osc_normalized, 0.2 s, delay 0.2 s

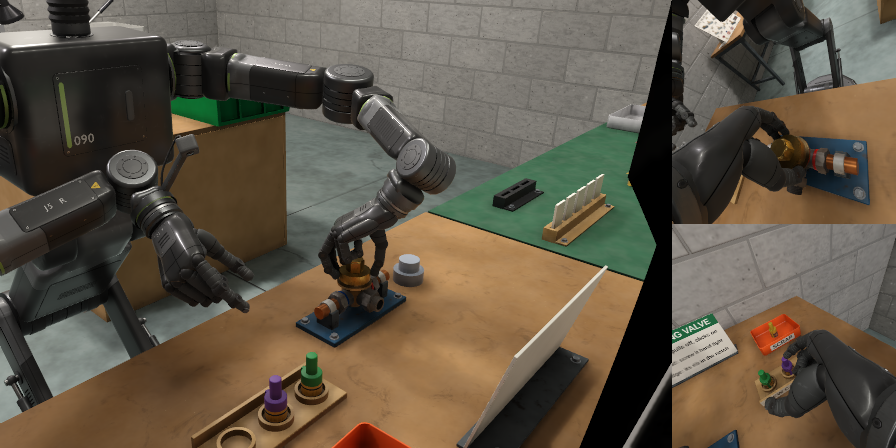R 498 -49 161, 54 54 -64, 71 -71 0, 45, tips 15 6 124, 15 88 126, 6 44 74, -10 41 66, -21 39 60. L 489 203 89, 0 0 -100, 81 59 0, 50, tips 21 -13 124, 23 -79 125, 4 -78 126, -10 -42 56, -22 -42 51. Base. Camera 1042 -486 563, -60 69 -40, 75 66 2

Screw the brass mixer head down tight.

[0.000, 0.000, 0.000, 0.000, 0.000, 0.000, 0.07, 0.000, 0.000, 0.000, 0.000, 0.000, 0.000, 0.000, 0.000, 0.000, 0.000, 0.000, 0.000, 0.000, 0.000, 0.000, -0.003, 0.040, 0.169, -0.005, 0.004, 0.458, -0.64, -0.023, 0.046, 0.000, 0.003, -0.051, 0.000, 0.010, -0.052, 0.000, 0.000, 0.005, 0.023, -0.001, 0.003, 0.013, 0.000, 0.000, 0.000]
